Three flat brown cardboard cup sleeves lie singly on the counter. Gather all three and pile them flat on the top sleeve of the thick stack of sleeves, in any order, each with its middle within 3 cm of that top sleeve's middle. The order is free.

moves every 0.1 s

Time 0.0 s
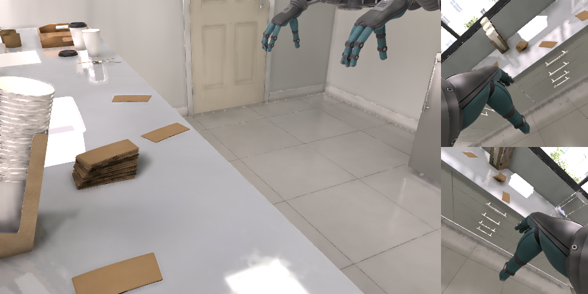C527 R554571582500600500409500459096t515488623i521606624m504606625r487607622e633539662 L586556477500600500591500541096t515512623i521394624m504394625r487393622e669539427

Rt500501500i500499500m500499500r500499500 Lt500499500i500501500m500501500r500501500
R504501499500496500500t500505501i500495501m500495500r500495500 L501503495500503500500t500496501i500505501m500505500r500505500
R511504497500491500500t500504501i500494501 L502508487500507500500i500506501
R515505496500486500500t500507501i500493501m500495500r500495500 L503512481500512500500t500493501i500507501m500505500r500505500
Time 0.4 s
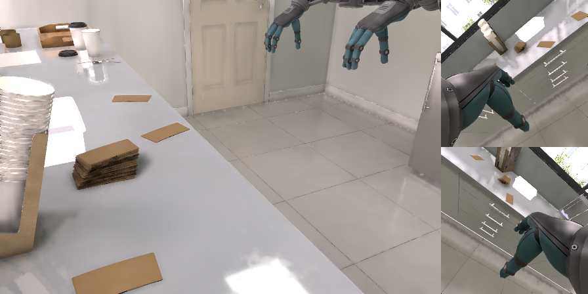C527 R556572582500600500412500452094t515492624i521600625m504602625r488602622e634537663 L586558474500600500594500535095t515509624i521400625m504398625r488398622e672540425

R515505495500482500500m500495500r500495500 L503512480500516500500m500505500r500505500
R514505496500479500500t500504501i500499500m500499500 L502512479500519500500t500495501i500502500m500501500
R513505496499479500500t500507501i500497500m500498500 L502511479500520501500t500492501i500504500m500502500
R513505496499479500500t500502500i500499500 L503512479501520501500t500498500i500501500
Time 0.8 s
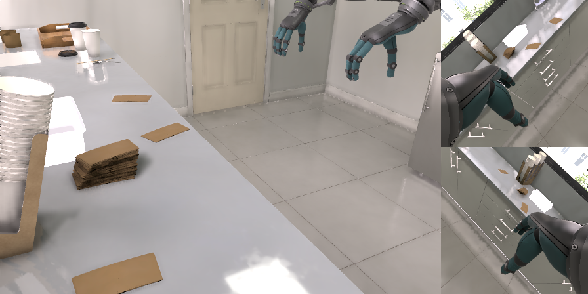C527 R561574580500600500427500432085t515497625i521597626m504599625r488598622e637531666 L587562467500600500599500513085t515502625i521404626m504401625r488402622e680544418

R513505496500479500500t500506500i500497500m500498500 L503512480501520500500t500495500i500502500m500503500
R514505496500479500500t500497499i500502500 L503513480500519500500t500504499i500498500m500501500
R513505496500480500500 L502512480500519500500m500501500
R513505497500480499500 L502512479500520500500
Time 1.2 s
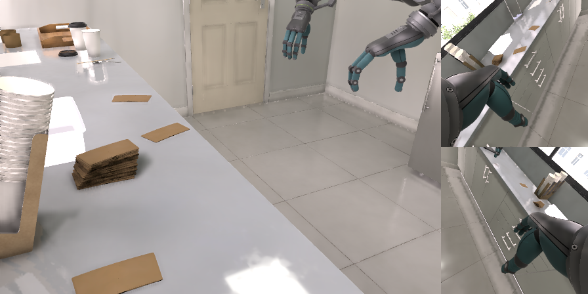C527 R568576578500600499452499412084t515498624i521597626m504597625r488598622e638529667 L588568458500600500598500482084t515502624i521403626m504403625r488402622e688547414

R514505496500479499500 L502512479500520500500
R513505496499479500500t500499500 L503513479500520501500
R514505496500479500500 L503512479500520501500
R514505496500479500500 L503512480500520500500
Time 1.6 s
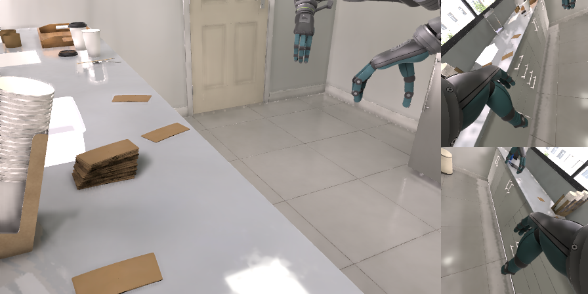C527 R573578577500600499480499402085t515497624i521597626m504597625r488598622e637532666 L589573449499600501590501455085t515503624i521403626m504403625r488402622e693549412

R513504496500479500500 L502512480500520500500
R513505497500480500500 L502512479500520500500
R513505496500480499500 L503513479500520500500e498500501
R514505496500479499500 L503512480500520500500
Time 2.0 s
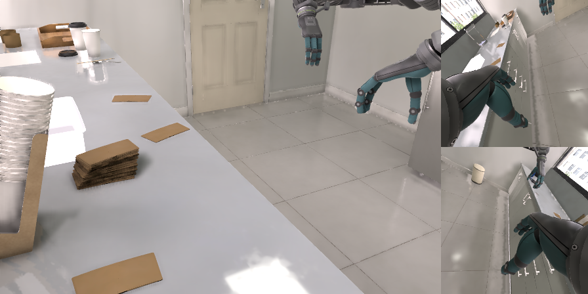C527 R579580575501600499509499400085t515497624i521597626m504597625r488598622e635538664 L590578441499600501574501432085t515503624i521403626m504403625r488402622e693550412

R513505495500479500500 L502512480500520501500
R513505496500479500500 L502512480500520501500
R514505496500480500500 L503513480500520500500
R514505496500480500500 L502511479499517500500
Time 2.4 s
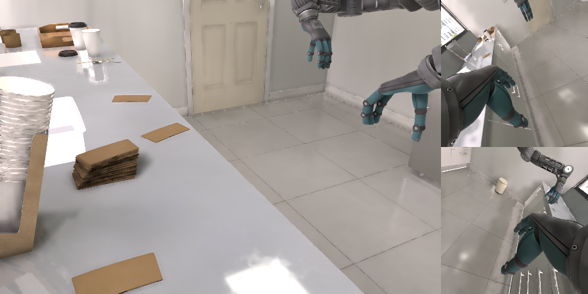C527 R584582573500600499537499407085t515497624i521597626m504597625r488598622e632545660 L591583433499600502552502415085t515503624i521403626m504403625r488402622e689550414

R514505496500479500500 L502511480499513500500
R513505496500479499500 L502509485500508500500
R513505496500479499500 L501504493500504500500
R514505496500481500500
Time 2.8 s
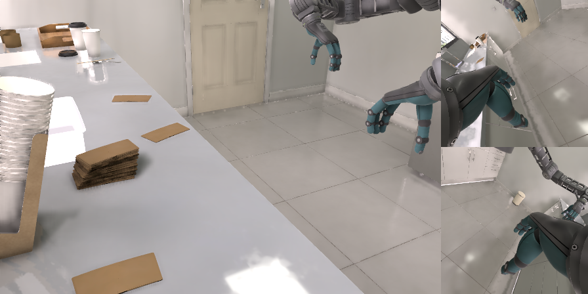C527 R589584572501600499563498422085t515497624i521597626m504597625r488598622e628552655 L592585428499600502543502410085t515503624i521403626m504403625r488402622e686550416

R516506496500484500500
R513504497500490500500
R507502498
R501500499500499500500 L500500500
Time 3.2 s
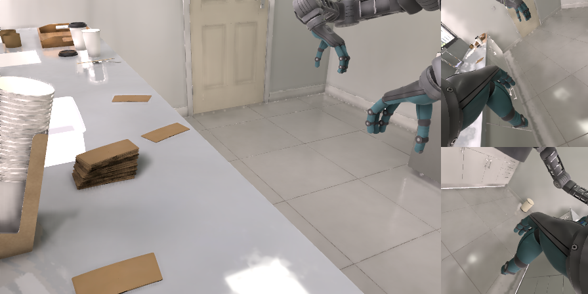C527 R594585571501600499572498430085t515497624i521597626m504597625r488598622e627554654 L592585428499600502543502410085t515503624i521403626m504403625r488402622e686550416

hold
R500500500
hold
B504500500
B511500500
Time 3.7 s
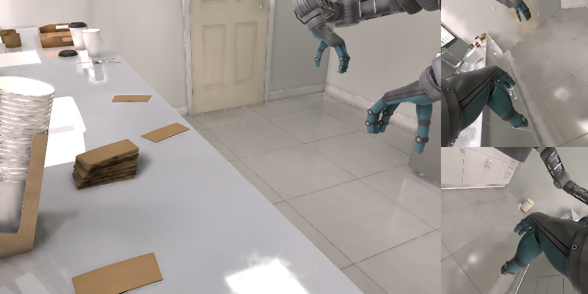C527 R594585571501600499572498431085t515497624i521597626m504597625r488598622e627554653 L592585428499600502544502410085t515503624i521403626m504403625r488402622e686550416

B520501500
B528501500
B536501500
R499500500 B542501500
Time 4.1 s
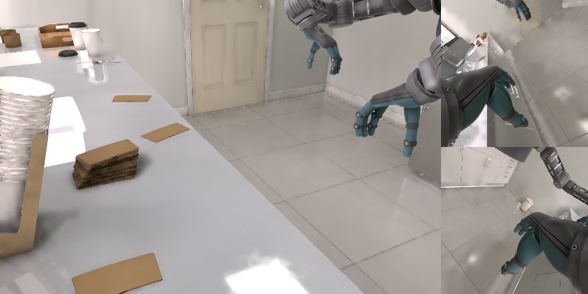C527 R584585566501600499572498431085t515497624i521597626m504597625r488598622e617554649 L583586423499600502544502410085t515503624i521403626m504403625r488402622e677550412

B549502499
B555502499
B561502500
B565502500
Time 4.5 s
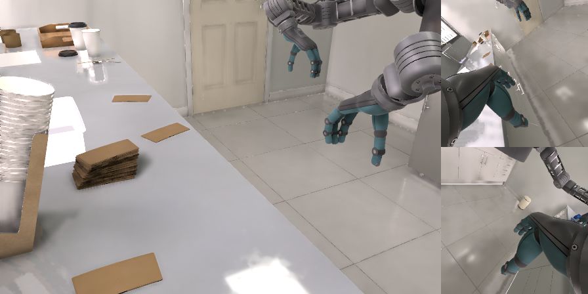C527 R565585557501600499572498430085t515497624i521597626m504597625r488598622e598554640 L563585414499600502543502410085t515503624i521403626m504403625r488402622e657550402

B569502500
B572502499
B575502500
B577502500
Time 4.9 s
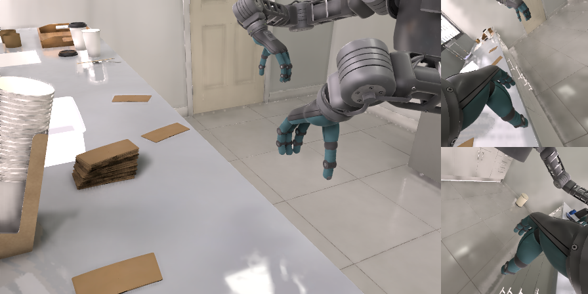C527 R542585546501600499572498430085t515497624i521597626m504597625r488598622e572554627 L540585404499600502543502410085t515503624i521403626m504403625r488402622e631550390

B577503500
B577503499
B576502499
B575502499
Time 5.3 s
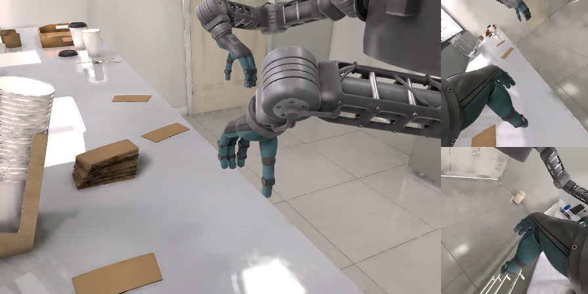C527 R514585532501600498572498430085t515497624i521597626m504597625r488598622e544554614 L512585390499600502543502410085t515503624i521403626m504403625r488402622e602550377

B572503500
B569502500
B564502500
B559502499
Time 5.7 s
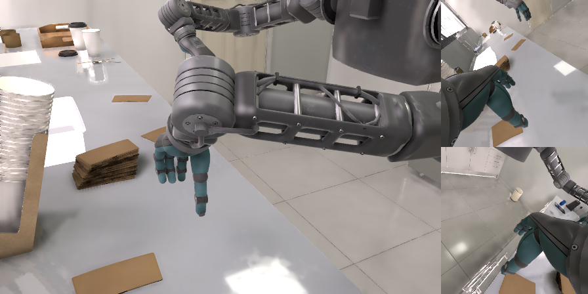C527 R485585519501600499572498430085t515497624i521597626m504597625r488598622e519554602 L482585376499600502543502410085t515503624i521403626m504403625r488402622e577550364

B554502500
B548502500
B541502500
B534501500
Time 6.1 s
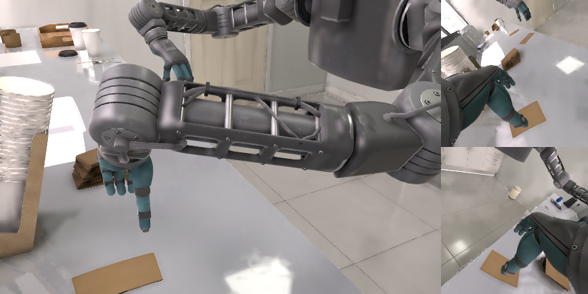C527 R468585511501600499572498430085t515497624i521597626m504597625r488598622e501554593 L466585368499600502543502410085t515503624i521403626m504403625r488402622e559550356

B526500500
B519500500
B510501500
hold
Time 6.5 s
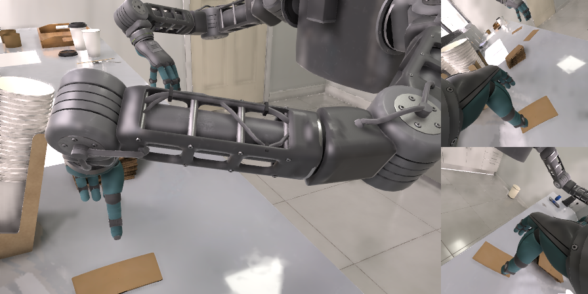C527 R459585507501600499572498430085t515497624i521597626m504597625r488598622e493554590 L456585364499600502543502410085t515503624i521403626m504403625r488402622e551550352

hold
hold
hold
hold
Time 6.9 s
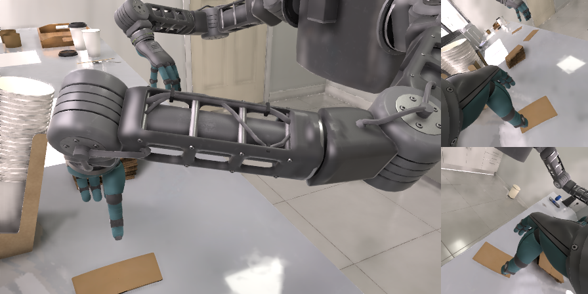C527 R459585507501600499572498430085t515497624i521597626m504597625r488598622e493554590 L457585364499600502543502410085t515503624i521403626m504403625r488402622e551550352

hold
hold
hold
hold
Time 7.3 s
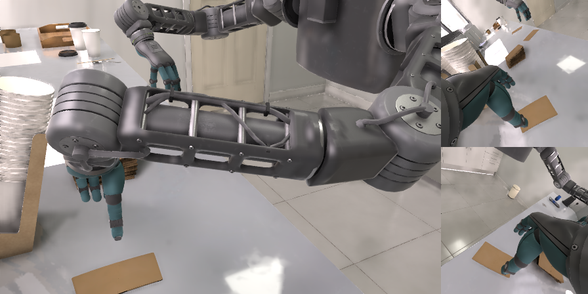C527 R459585507501600499572498430085t515497624i521597626m504597625r488598622e493554590 L457585364499600502543502410085t515503624i521403626m504403625r488402622e551550352

R500509500 L500509499
R499520499 L501520499
R498533499 L502533498
R498540499 L502540498
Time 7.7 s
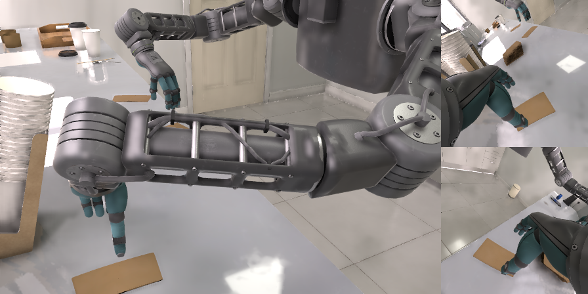C527 R459595506501600499572498430085t515497624i521597626m504597625r488598622e494556589 L457594363499600502543502410085t515503624i521403626m504403625r488402622e552553353

R498545499500499500500 L501544497
R498544499 L501544498
R498537499 L501537498
R500529499 L500528499
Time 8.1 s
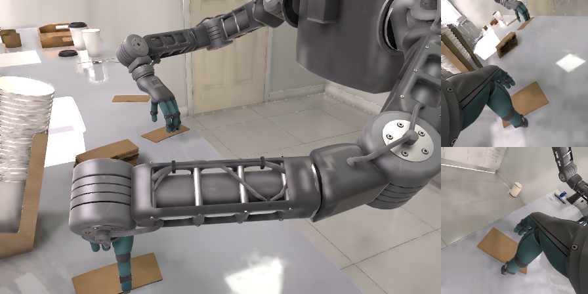C527 R458611506502600499572498431085t515497624i521597626m504597625r488598622e495562587 L458611362500600502543502410085t515503624i521403626m504403625r488402622e552559355

R500520500 L499520500
R500515500 L499515500
R500509500 L500509500
hold
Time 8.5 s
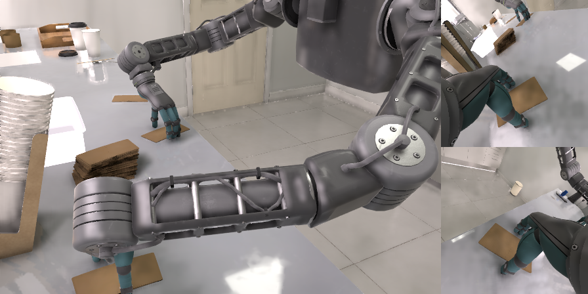C527 R458615506501600499572498431086t516497624i521597626m505598625r488598622e496564587 L457615363499600501543502410086t516504624i521403626m504403625r488402622e551561357

Lt499499500
Rm499499501
Rt498500500 Lt498499501
R501505501t499512500i500489500m499487501r500488500 L502502499t499486500i500511500m500512500r500512500
R501502501 Lt499487500
Rt499513500i500490499r500489500 Lt499488500i500510500m500512500r500512500
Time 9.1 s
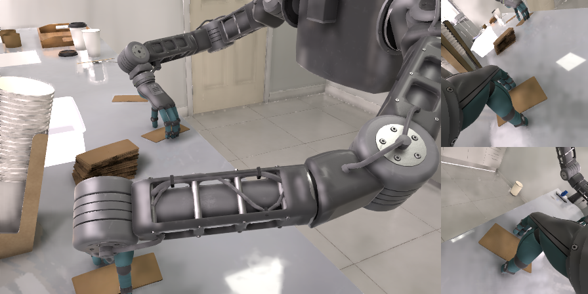C527 R458614506501600498572498431075t516500624i521589626m504593625r488589622e496563587 L457615362499600501543501410073t516499624i521412626m504411625r488411622e551561357

Rt499513500i500490500m500488500r500488500 Lt499487500i500511500m500512500r500512500
Rt500513500i500489500m500488500r500490500 L501503502t499486500i500511500m500511500r500510500
Rt500513500i500495500m500488500r500495500 Lm500505500r500505500
R501504500t500501500i500495500m500500499r500497500 L502504501t500501500i500498500m500505500r500503500
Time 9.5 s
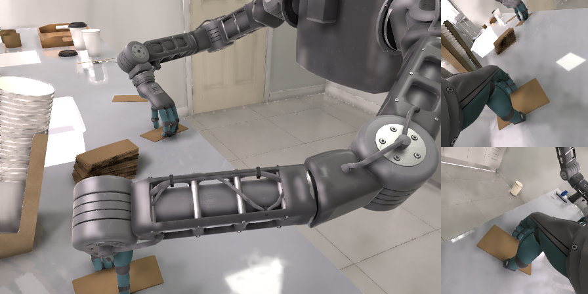C527 R458614506501600498572498431057t515509624i521580626m504581626r488577622e496563587 L457615362499600501543501410055t515491624i521422626m504421625r488423622e551561357

Rt500502500i500498499m500499499 Lt500495500i500503499m500502499
Rt500507500i500496500m500497499 Lt501491500i500506499m500504499
Rt500511500i500493500m500496500 Lt501486499i500509499m500504499
Rt500513500i500493500m500495500 Lr500504500
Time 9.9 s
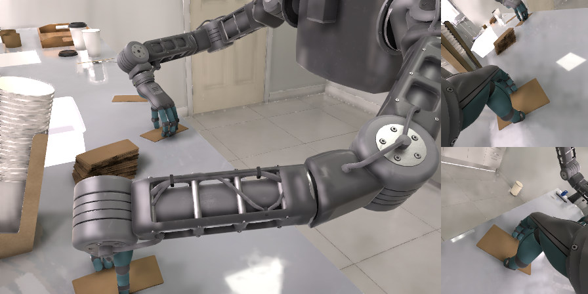C527 R457614506501600499572498431055t515510624i521579625m504581625r488576622e496564587 L457615362499600501543501410053t515491624i521424625m504421625r488424622e551561357

R502504501t500512499r500498500
R502504501 L502504500
hold
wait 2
R502501501 L502501501
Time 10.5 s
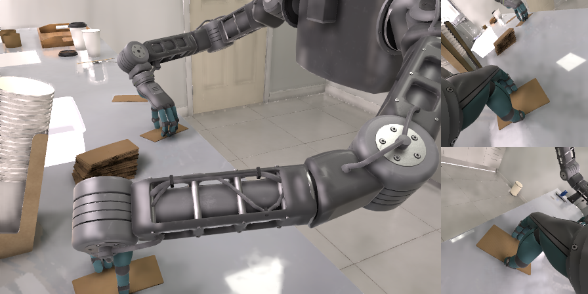C527 R457614506501600498572498431052t515512624i521578626m504581625r488574622e496563587 L457615362499600501543502410052t515490624i521424625m504421625r488428622e551561357

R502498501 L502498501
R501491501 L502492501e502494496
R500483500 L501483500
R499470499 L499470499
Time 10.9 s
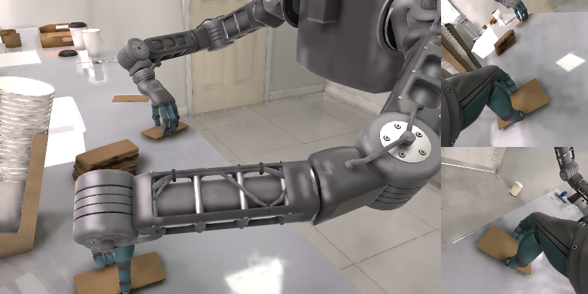C527 R458611506501600499572498431052t515512624i521577626m504581625r488574622e496562587 L458612363499600501543501410052t515490624i521424625m504421625r488428622e552559355

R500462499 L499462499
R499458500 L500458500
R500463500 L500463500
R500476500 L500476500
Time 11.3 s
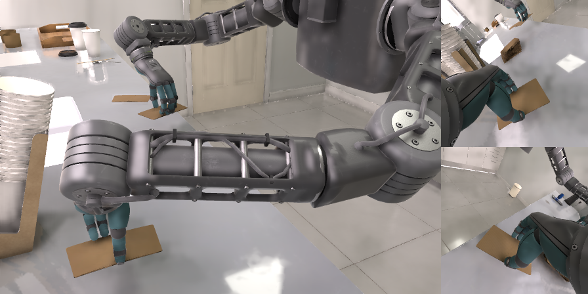C527 R458597506501600499572498431052t515512624i521577626m504581625r488574622e494558588 L458598363499600501543502410052t515490624i521424625m504421625r488428622e552554353

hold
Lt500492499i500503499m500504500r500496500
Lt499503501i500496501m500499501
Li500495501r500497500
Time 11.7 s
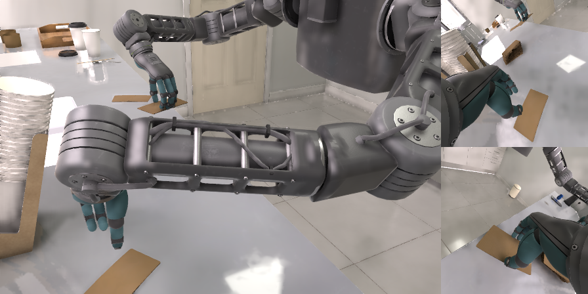C527 R458593506501600499572498431052t515512624i521577626m504581625r488574622e493558588 L458594363499600502543502410033t515476623i521430624m504427625r488425622e552554353

hold
hold
R500500500 L500500500t500511500i500488500m500489500r500489500
Lt500522500i500478500m500480500r500482501
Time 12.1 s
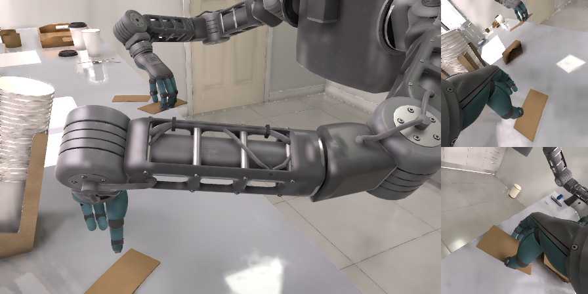C527 R458593506501600499572498431052t515512624i521577626m504581625r488574622e493558588 L458594363499600502543502410045t514483624i521423626m504423625r488422622e552554353

Lm500480500r500482500
Lr500488499
Lr500494499
hold
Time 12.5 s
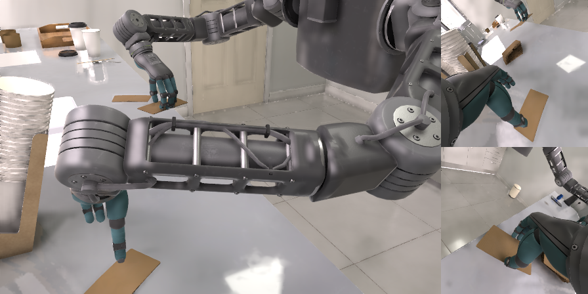C527 R458593506501600499572498431052t515512624i521577626m504581625r488574622e493558588 L458594363499600502543502410084t514503624i521404626m504403625r488404622e552554353

hold
hold
R497492493 L501506499500494500500
R492486484 L501512499500487500500
R485485469500501500500 L502516497500483500500
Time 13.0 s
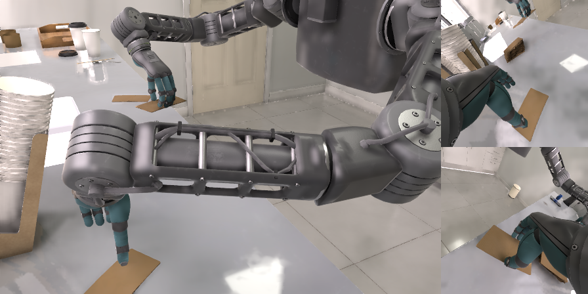C527 R456590503501600499572498431052t515512624i521577626m504581625r488574622e491559585 L458596362499600501550501414085t514504624i521403625m504403625r488403622e554555352

R479489458500502500500 L501515497500482501500
R475493449500502500500 L501514498500481501500
R474497447500502500500 L501514499501481500500
R474500446500502500500 L501514499501481500500
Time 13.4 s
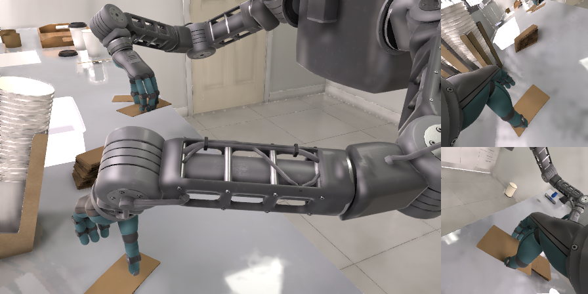C527 R447587485502600499571498429052t515512624i521577626m504581625r488574622e480565566 L458602362499600501571502430085t514504624i521403625m504403625r488403622e562559349

R473501446500502501500 L501515498501481500500
R473502446500502501500 L501515498500481501500
R474506448500502501500 L501515499500483501500
R478517455500502501500 L501518500500487500500
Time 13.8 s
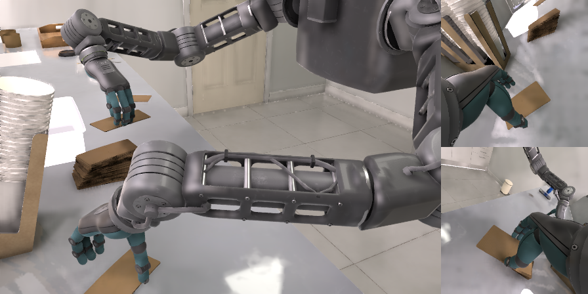C527 R436588463502600499569498427052t515512624i521577626m504581625r488574622e472564543 L459608361498600501587502450085t514504624i521403625m504403625r488403622e568561348

R482529464499502501500 L500521500500493500500e504503500
R489534479 L500520500500497500500
R495532492 L500513500
R499524500 L500507500
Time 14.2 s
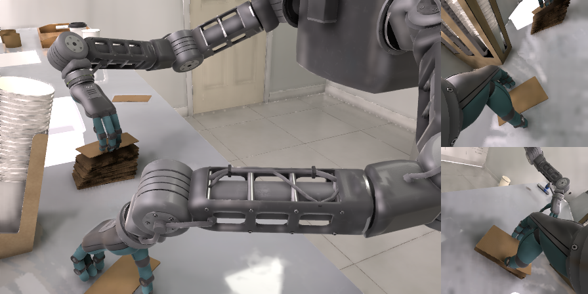C527 R431600453501600499567498426052t515512624i521577626m504581625r488574622e472565532 L459615361498600501590502456086t514504624i521403625m504403625r488403622e569563348

R500515501500500500500
R500507500
Lt501498501
hold
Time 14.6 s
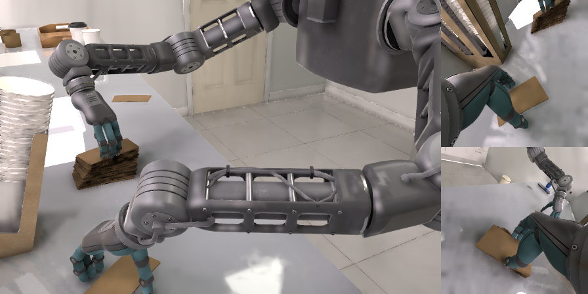C527 R431602453501600499567498426052t515512624i522577626m504580625r488574622e472566532 L458615361498600501590502456087t515505624i521403625m504403625r488403622e569563348

hold
Lt500497500
R501503501t500508500i499496500m500498500r500502500 Lt500488500i500511500m500512500r500512500
R501501501t500499501i499505500m500505500r500510501 L502501501
R501499501t500489501i500516500m500513500r500520500 Lt500487500i500511500m500512500r500512500
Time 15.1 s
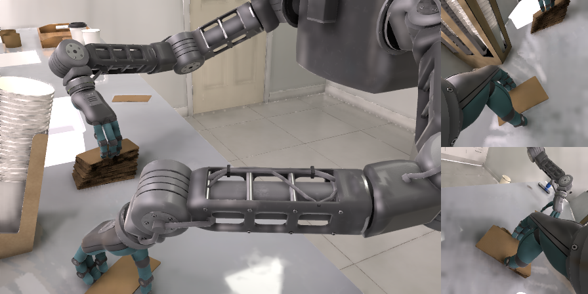C527 R431602453501600499567498426054t515512625i521579626m504582625r488580623e472566532 L459615361498600501590502456071t515499624i521413626m504413625r488413622e569563348

R500498501t500485500i500519500m500516500r500521499 L501502501t500487500i500511500m500512500r500512500
R500495501t500486499i500516499r500514499 Lt500487500i500511500m500511500r500510500
R499489501i500506499 L500503501t500487501i500505500m500505500r500505500
R499481505t500497500 L500504501t500498501m500501500r500503500
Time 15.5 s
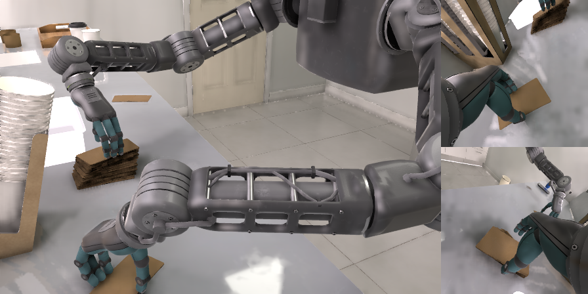C527 R431599453501600499567498426085t515497624i521597625m504596625r488597622e472565532 L458615361498600501590502456055t515492625i521423626m504421626r488423622e569563348

R499473513e495490512 Lt501494500i500502499m500502499r500504500
R497468525500502500500 Lt501490499i500505499m500503499
R495468537500505500500t500501500 Lt500487499i500506499m500504499r500503500
R495474546500507500500
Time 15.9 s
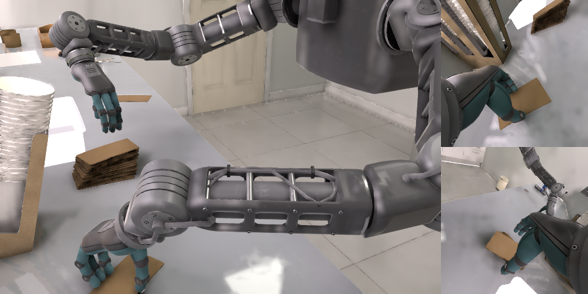C527 R430587464501600498564498423085t515497625i521597625m504597625r488598622e471562540 L458615360498600501590502456052t515490624i521424625m504422625r488427622e569563348

R495482552500508500500
R494490556500509500500
R494496557500510499500 L501503501
R494500557501510499500
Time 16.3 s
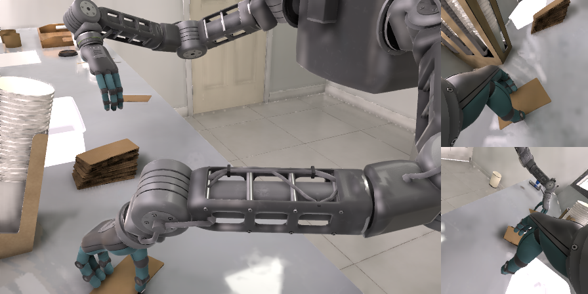C527 R427583486501600498554498416085t515497625i521597625m504597625r488598622e475561558 L458615360498600501590502457052t515490624i521424625m504421625r488427622e569563348

R494500557501509500500
R494500556500509500500e518490542
R494500557500509500500
R493500557500510500500
